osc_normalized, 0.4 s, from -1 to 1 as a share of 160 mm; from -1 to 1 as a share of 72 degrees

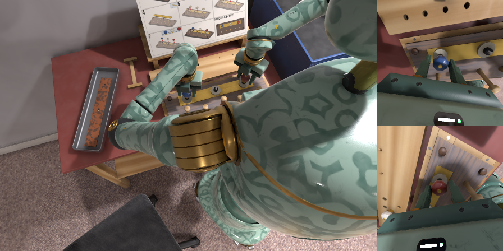R 391 -31 68, 1 1 -100, -76 -65 -1, 43. L 378 210 68, 0 1 -100, -30 -95 -1, 44. Base. Camera -84 284 865, 38 -6 -92, -22 -98 -3

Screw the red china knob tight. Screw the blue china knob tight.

[0.002, 0.000, -0.001, -0.003, -0.003, 0.651, 0.22, -0.001, 0.001, 0.002, 0.007, -0.004, 0.651, 0.21, 0.000, 0.000, 0.000]
